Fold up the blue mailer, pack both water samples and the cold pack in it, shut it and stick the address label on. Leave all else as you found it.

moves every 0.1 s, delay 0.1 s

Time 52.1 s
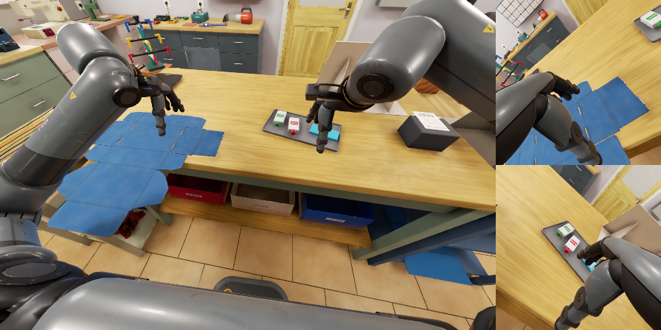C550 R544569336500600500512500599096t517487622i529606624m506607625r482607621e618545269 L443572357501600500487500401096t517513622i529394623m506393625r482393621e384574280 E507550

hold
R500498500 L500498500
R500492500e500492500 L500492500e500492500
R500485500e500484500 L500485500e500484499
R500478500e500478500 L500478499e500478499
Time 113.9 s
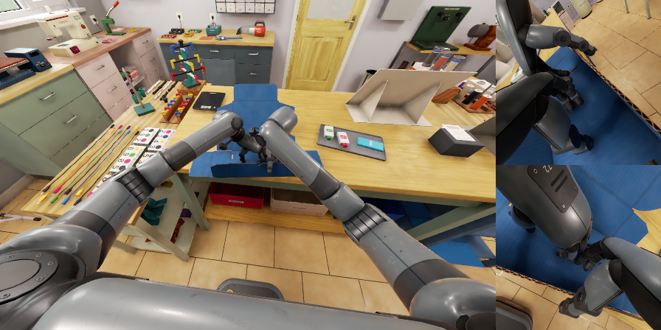C550 R521628358492590458517543589069t519506624i528592625m506591624r483591621e571600286 L506635371501600502400501508053t514490623i526422624m506421624r484419621e425588308 E507550

R499519502t499499499 Lt503496501
R499517502499499500500t499500500
Rt498501500
Lt503496500
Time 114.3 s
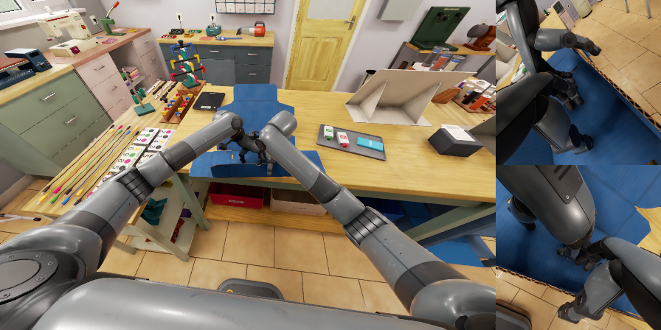C550 R521630358492591460516541590073t518501623i527590624m506591624r483591621e572601285 L506635371500600502400500508052t514490623i526422624m506420624r484419621e425588308 E507550

R499514502
Rt499503501
R499514500496500500500i500503500 L498523498498501501500
R499515495496502500500i500504501 L500522496498503501500
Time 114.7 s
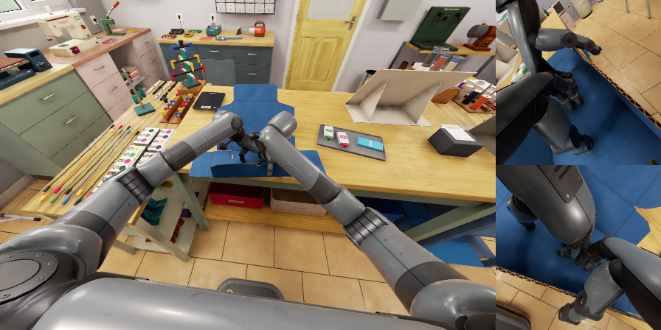C550 R521630358492591460517541590074t517500623i527589624m506591624r483591621e572601285 L506635371501600502400501508053t514490623i526422624m506420624r484419621e425589308 E507550

R499515492496503500500t499505501 L501521493498505501500
R500517489496503500500e504507492 L502520490498506501500
R500518488495504500500t500505501 L502519489498506502500
R501519488494504500500i500503500 L503517490498506502500
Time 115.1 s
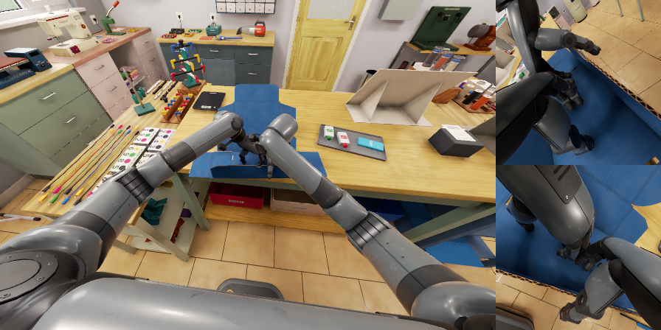C550 R521630355489592462523539589073t515502624i528591625m506591624r483591621e574603282 L507635368501600502401501515053t515491623i526422624m506421624r484419621e425589308 E507550

R502519488494504500500t502504501 L504516491498506501500
R501520488494504500500 L504515492498506501500
R501520490494504499500 L503515494498505502500
Rt502501500i500502500m500499500r500499500 L502515496
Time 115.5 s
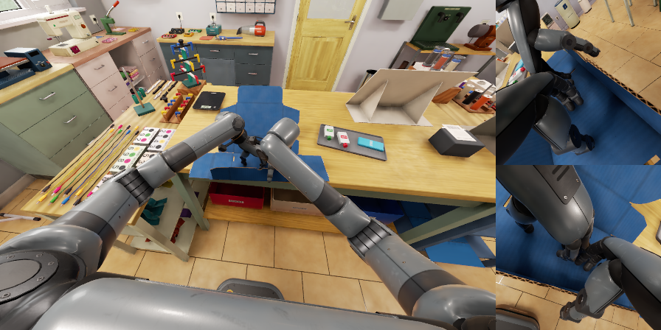C550 R521630351486592464527539588072t515502624i528591625m506591624r483591621e575605279 L508635365501600501402501521053t516491623i526421624m506421624r484419621e425589307 E507550

Rt502504500i500499500m500498500r501494500
Rt501507500i500496500m500497500
Rt501506500i500497500m500498500
Rt501501500i500499500m500500501 L497505500498499501500t501496500
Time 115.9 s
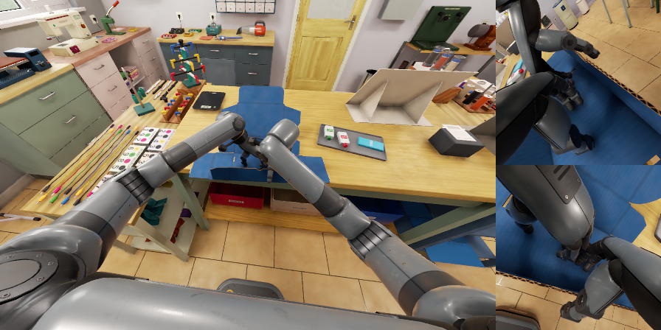C550 R521630350486592464529538588067t516506624i527589624m506589624r484586621e575605278 L508635364501600501402501522053t516491623i526421624m506421624r484419621e426589307 E507550

Rt501498500m500501500 L489489501497495501500t501498501i500497501m500497501r500498500
R500518497i500502501 L479480504496488501500t501501500i500496500m500496500r500497500
Rt501499501i500504501m500503500 L472482506494481500500
L468492507492477499500r500498500
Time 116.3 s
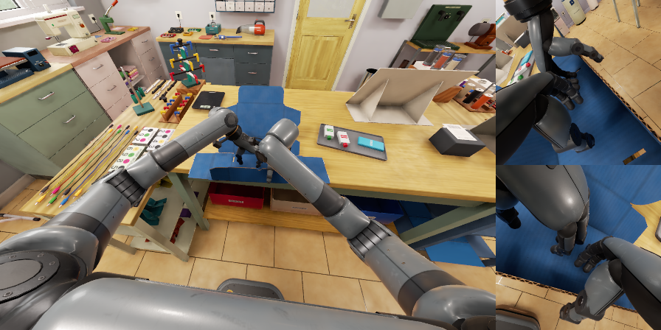C550 R521630350486592463529539587069t516501623i527586624m506588624r484585621e574605278 L500628364501600495400501505056t517490623i527417625m506417624r484417621e417588304 E507550

Rt501500500 L468496508492476499500t500501500i500499500m500499500
Rt501501500 L469498508492476499500
L470498507493476499500
L469497508493476499500
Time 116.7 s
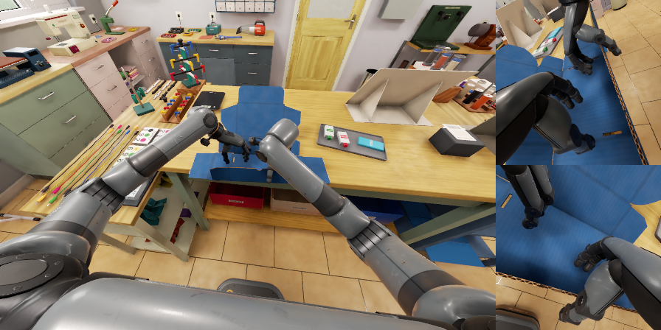C550 R521630350486592463529539587071t516500623i527586625m506589624r484585621e574605277 L486626366506599485405501469058t517491623i527416625m506416624r484416621e407588297 E507550

L468497508492476499500e478495484
L468498508492476499500
L468498507492476499500
L468498507492476499500
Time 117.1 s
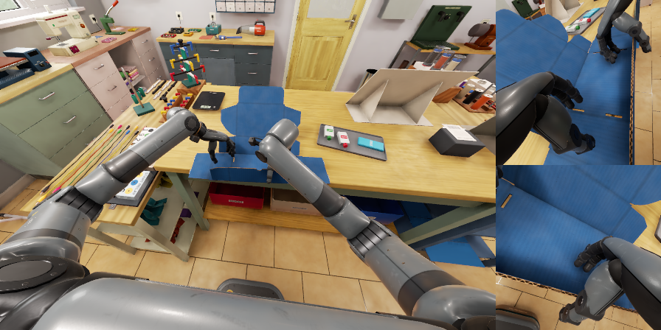C550 R521630350486592464529539588071t516500623i527586625m506589624r484585621e574605278 L474624368514597478420498441058t517491623i527416625m506416624r484416621e400587292 E507550

L469498507492476499500
L468498508492476499500
Ri500505500 L470498509492477499500
L475499518492478498500
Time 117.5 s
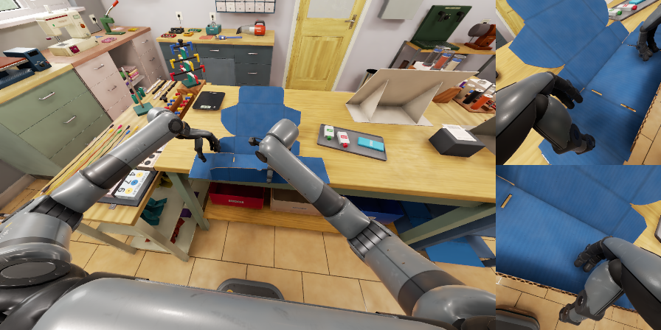C550 R521630350486592464529539588071t516500623i527586625m506589624r484585621e574605278 L459622371526593474449490415058t517491623i527416625m506416624r484416621e392585285 E507550

L485501532491480496500
L496503543492482494500
L505506549493485494500
L516512543497489498500
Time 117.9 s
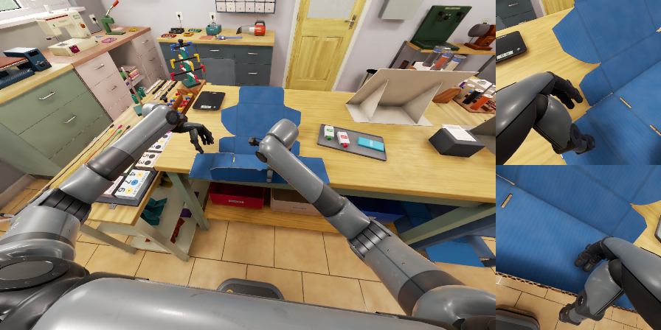C550 R521631350486592464529539588071t516500623i527586624m506589624r484585621e574605278 L457622387541587471473482406058t517491623i527416625m506416624r484416621e400585293 E507550

L530519530502493504500
L531519510505495506500
L519511487506497505500
L508505472506497504500
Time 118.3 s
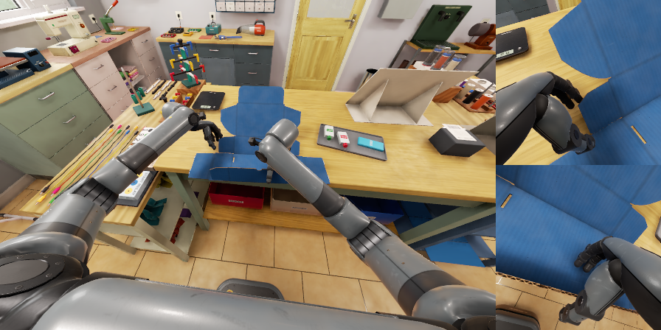C550 R520631350486592463528539588071t516500623i527586624m506588624r484585621e574605277 L467628391538590479482485403058t517491623i527416625m506416624r484416621e405588295 E507550

L505501468505497503500
L509501469506496501500
L516500472508494500500
L521499475509494500500
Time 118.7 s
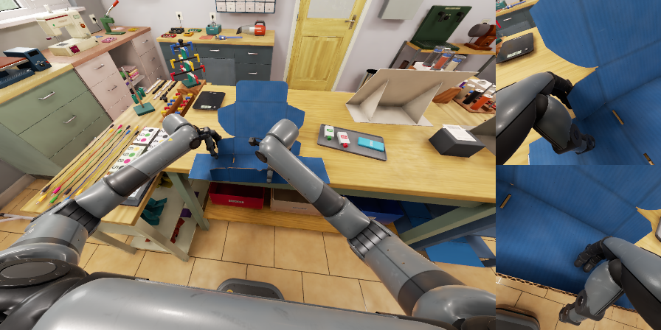C550 R521631350486592463529539587071t516500623i527585624m506588624r484585621e574605278 L469628379537592489488493401059t517491623i527415625m506416624r484416621e399592286 E507550

L527499480510496499500
R501518496 L531502485510499499500
L534506491509500500500
L534511497508500501500i500501500
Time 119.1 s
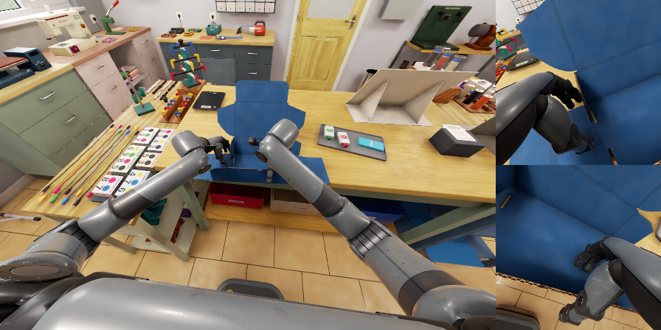C550 R521631350486592463529539587071t516500623i527586624m506588624r484585621e574605278 L482627370538592507494510401058t517491623i527415625m506416624r484416621e401601277 E507550

L533514502507501502500i500502500e521515503
L515512501504501502500e508507500
L485505496500500499500e486495489
L461499492498500498500e470486480
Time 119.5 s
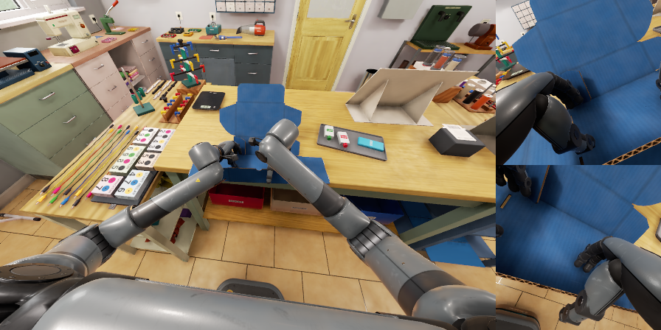C550 R520630350486592463528539588070t516500623i527585624m506588624r484585621e574605277 L488630369536592513493517402058t517491623i527417625m506416624r484416621e405605277 E507550

L454496492i500499500
R501517496494500500500 L456492494500500501500
R501517496 L459487496503499504500
L464485490506499507500i500499500
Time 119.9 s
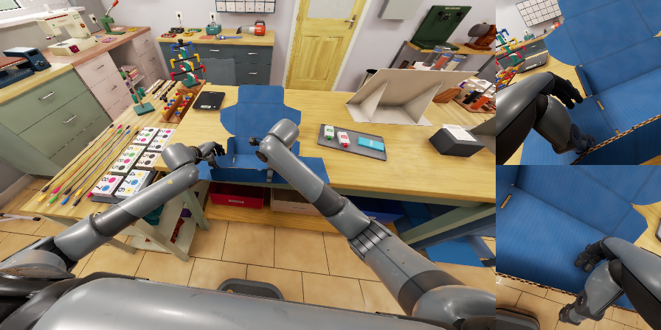C550 R521630350486592463528539588071t516500623i527585624m506588624r484585621e575605277 L469627365536592514494517402058t517491623i527417625m506416624r484416621e393598268 E507550

L471485479508499508500
L481489479507499506500
L492496490
hold
